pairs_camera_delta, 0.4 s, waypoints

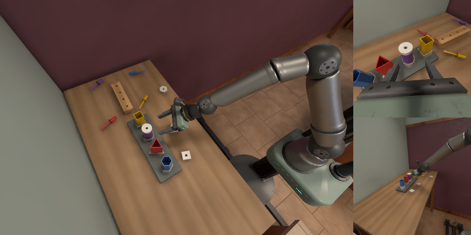R -67 30 759, -82 35 45, -10 -86 50, 70. Base. Camera 788, 6 -51 -86

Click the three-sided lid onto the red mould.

position x=+79 y=-3 z=+82 rotation rx=+0.1 ry=-2.6 rz=-5.4 | base forward=+0 left=+0 turn_left=+0.0
